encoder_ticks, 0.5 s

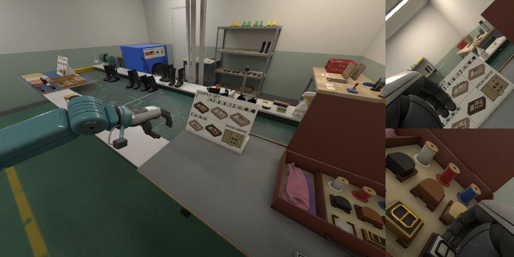R joints -38 34 59 100 53 -60 -1, 200 -666 56, 0 0 -100, 81 -59 0, 30, tips 16 24 124, 21 69 125, 4 71 125. L joints 77 55 -67 121 60 -46 29, 500 109 304, 31 -28 -91, -66 62 -42, 41, tips 15 -19 124, 21 -75 125, 4 -75 125. Torso joints 392. Base. Head 0 37. Camera 129 0 592, 80 0 -60, 0 -100 0
1620,2435,2716,3186,2648,1367,2034,30,16,24,124,21,69,125,4,71,125,2929,2669,1287,3425,2730,1524,2381,41,15,-19,124,21,-75,125,4,-75,125,392,0,0,2048,2049,2471

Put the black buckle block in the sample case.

1620,2435,2715,3185,2649,1367,2034,36,16,22,124,21,71,125,4,73,125,2929,2669,1287,3425,2730,1524,2381,42,16,-19,124,21,-75,125,4,-75,125,392,0,0,2048,2050,2471
